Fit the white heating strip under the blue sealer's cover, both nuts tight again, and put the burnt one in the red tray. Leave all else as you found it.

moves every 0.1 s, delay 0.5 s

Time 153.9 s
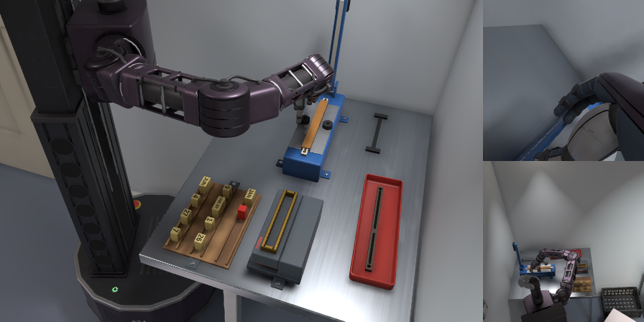C543 R530675481499600500503500600040t520510605i520562605m505562605r492534556l482533550e488621412

R483504486t500494501
R484505497t503495501e492497490
R490504506t505494501
R492502512
R492500513
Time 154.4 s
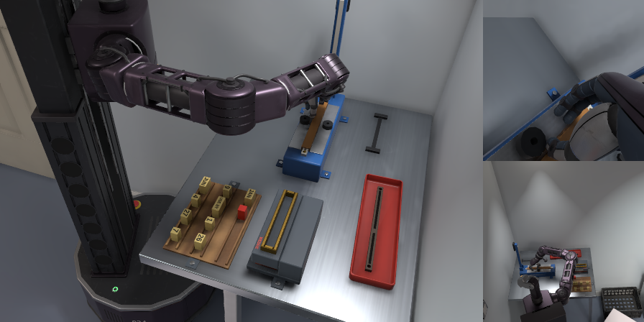C543 R536674475500600500503500600026t510523603i520562605m505562605r492534556l482533550e486623410

R495499515t502502500
R500499516t502505500
R507499514t500508500
R512499511t497511499
R513496511t493512499
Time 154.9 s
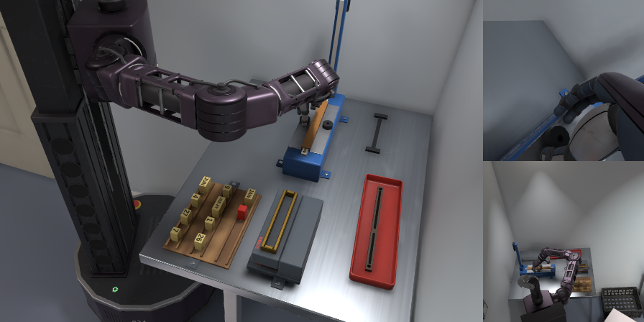C543 R531676474500600500503500600036t512514605i520562605m505562605r492534556l482533550e484622408

R513494510t491511499
R517494501t487508499
R517497489t491503499
R508498479t497497500
R498499476t500495501e491498487
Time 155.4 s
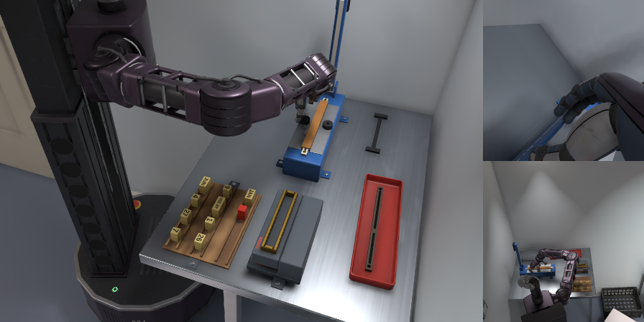C543 R531675480499600500503500600039t523510605i520562605m505562605r492534556l482533550e487622411

R487501482e487496483
R481502489499497499500e488499484
R485502496499483500500e499505498
R493501499500469500500t501505500i500495500m500495500e512509514
R499501502500475501500
